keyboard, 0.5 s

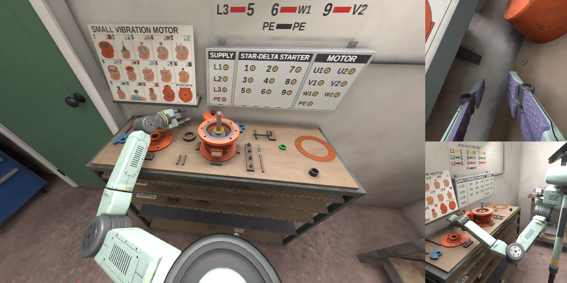R -154 419 650, 45 34 82, 30 81 -50, 36. Base. Head 9 43. Camera 492, 0 68 73, 100 0 0

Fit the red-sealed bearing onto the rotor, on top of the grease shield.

> d2 f9 s11
